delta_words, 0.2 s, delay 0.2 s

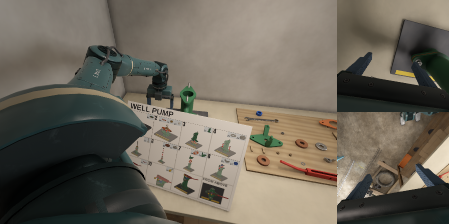R 489 188 -205, 0 100 0, -58 0 81, 110. L -40 522 654, 0 100 0, 99 0 -17, 100. Base. Head 54 40. Camera 617, 0 64 76, 100 0 0

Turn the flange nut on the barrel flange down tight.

R right 0 L right 3 down 9 away 1 tipaway 0 B500500500 E500500
